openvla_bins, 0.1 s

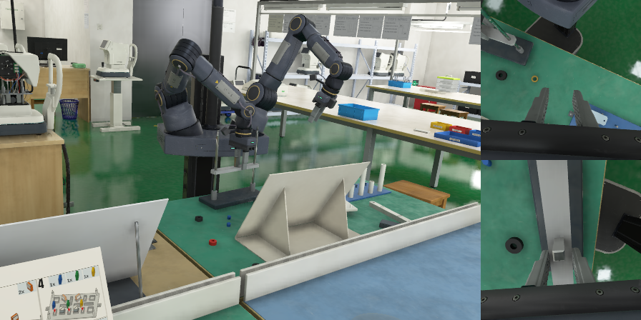R 1 21 1810, -8 96 26, -65 -25 71, 32. L 299 -169 1863, -40 79 46, 57 -18 80, 34. Base. Camera 1389, 7 -96 -26

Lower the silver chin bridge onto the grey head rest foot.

127 140 131 128 128 128 0 128 128 128 128 128 128 80 128 128 128
